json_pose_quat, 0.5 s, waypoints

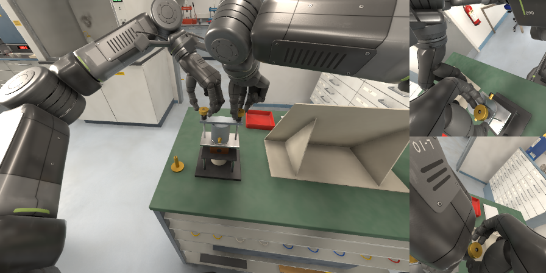R 491 52 237, 0 0 -100, 95 -31 0, 33, tips 15 23 124, 24 71 126, 6 71 125, -10 40 66, -21 39 59. L 474 150 238, 0 0 -100, 24 97 0, 32, tips 15 -23 124, 23 -71 125, 6 -70 125, -10 -40 66, -22 -39 59. Base. Head 18 37. Camera 117 28 464, 71 24 -66, 30 -95 -2
{"right": {"position": [0.491, 0.052, 0.237], "rotation": [0.000, 0.810, 0.586, -0.001], "gripper": 0.033, "thumb": [0.015, 0.023, 0.124], "index": [0.024, 0.071, 0.126], "middle": [0.006, 0.071, 0.125], "ring": [-0.010, 0.040, 0.066], "little": [-0.021, 0.039, 0.059]}, "left": {"position": [0.474, 0.150, 0.238], "rotation": [0.002, -0.121, -0.993, 0.001], "gripper": 0.032, "thumb": [0.015, -0.023, 0.124], "index": [0.023, -0.071, 0.125], "middle": [0.006, -0.070, 0.125], "ring": [-0.010, -0.040, 0.066], "little": [-0.022, -0.039, 0.059]}, "base": [0.000, 0.000, 0.000], "head": [0.308, 0.640]}

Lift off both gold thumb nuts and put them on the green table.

{"right": {"gripper": 0.008, "thumb": [0.015, 0.025, 0.124], "index": [0.024, 0.058, 0.126], "middle": [0.006, 0.062, 0.125]}, "left": {"gripper": 0.009, "thumb": [0.015, -0.031, 0.124], "index": [0.024, -0.066, 0.126], "middle": [0.007, -0.067, 0.125], "little": [-0.021, -0.039, 0.059]}}
